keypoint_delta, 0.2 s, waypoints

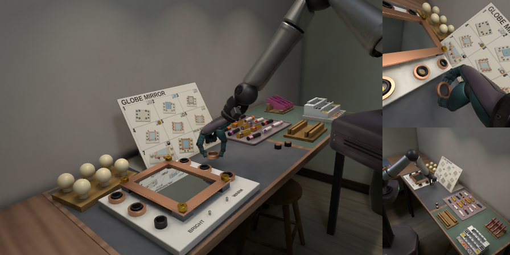R 54 383 885, 0 100 0, -98 0 20, 40, tips 15 18 124, 24 73 125, 6 73 125, -10 40 60, -21 39 54. Base. Camera 436, -2 31 95, 100 6 0

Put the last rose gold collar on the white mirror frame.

R496479435487500503516500497t501518497i499491498m500491498r500501497l500501498 B500500500
